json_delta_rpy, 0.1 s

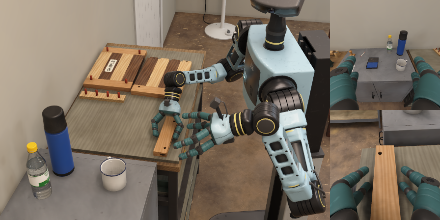R 406 -65 44, 22 69 -69, 95 -30 0, 62, tips 19 -39 131, 19 39 131, -19 39 131, -19 -39 131. L 386 374 407, 90 -24 -38, -27 -96 -4, 112, tips 19 66 131, 19 -66 131, -19 -66 131, -19 66 131. Base. Camera 507 1335 1222, -6 -80 -60, -100 8 -1

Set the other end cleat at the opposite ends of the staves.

{"right": {"grip": 0.53, "thumb": {"thumb_x": 0.0, "thumb_y": 6.6, "thumb_z": 0.0}, "index": {"index_x": 0.0, "index_y": -6.1, "index_z": 0.0}, "middle": {"middle_x": 0.0, "middle_y": -6.1, "middle_z": 0.0}, "ring": {"ring_x": 0.0, "ring_y": 6.1, "ring_z": 0.0}}}
